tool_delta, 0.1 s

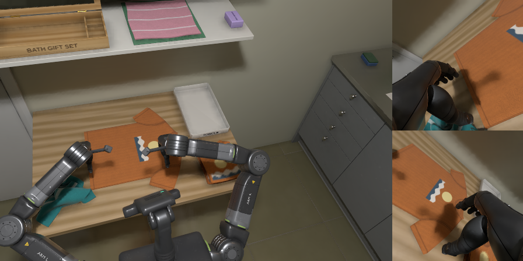R -32 1037 715, 0 100 -1, -30 1 95, 83, tips 15 -2 125, 21 94 128, 4 99 125, -12 96 122, -27 94 107. L -342 1117 723, 0 100 0, 30 0 -95, 83, tips 15 2 124, 21 -95 125, 4 -98 125, -12 -97 122, -28 -96 107. Base. Camera 1244, 7 77 63, 100 -9 0

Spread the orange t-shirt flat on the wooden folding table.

R476527522500500500493t500504500i500498498m500495500r500495500l500499500 L500499511500500500491t500495500i500504500m500505500r500505500l500503501 B500500500
